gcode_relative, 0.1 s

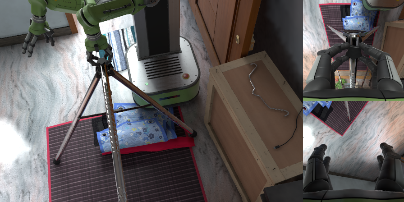R 217 -630 810, 22 -32 -92, 67 -64 38, 126, tips 18 -74 147, 18 74 147, -18 74 147, -18 -74 147. L 425 -336 874, 3 0 -100, 0 100 0, 20, tips 19 20 145, 18 -17 144, -18 -19 145, -18 22 146. Camera 1465 -229 2064, -55 5 -84, 19 98 -6

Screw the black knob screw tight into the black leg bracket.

T1 G91 G1 X-0.1 Y0.0 Z0.0
T2 G91 G1 X1.2 Y0.3 Z-0.5 A0.0 B0.1 C-12.7 S4.1
T2 M100 (thumb) -0.9 -0.3 0.4
